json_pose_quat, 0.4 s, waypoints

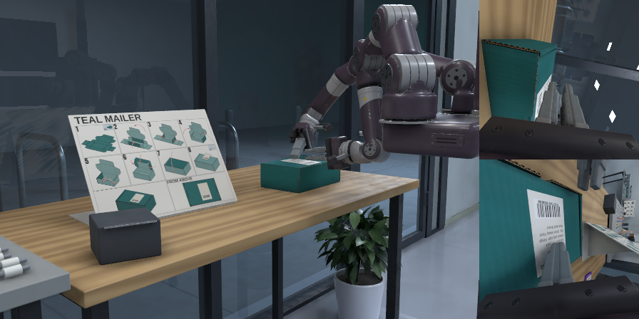R 534 -3 879, -23 80 -56, -14 54 83, 0. L 421 70 898, 99 0 -13, 13 -1 99, 11. Base. Camera -426 1307 1102, 67 -72 -14, -73 -68 -1
{"right": {"position": [0.534, -0.003, 0.879], "rotation": [0.071, 0.117, -0.875, -0.464], "gripper": 0.000}, "left": {"position": [0.421, 0.070, 0.898], "rotation": [0.464, 0.533, 0.530, 0.468], "gripper": 0.011}, "base": [0.000, 0.000, 0.000]}

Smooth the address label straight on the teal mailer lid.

{"right": {"position": [0.503, -0.001, 0.873], "rotation": [0.072, 0.117, -0.876, -0.463]}, "left": {"position": [0.420, 0.158, 0.923], "rotation": [0.467, 0.530, 0.530, 0.469], "gripper": 0.088}}
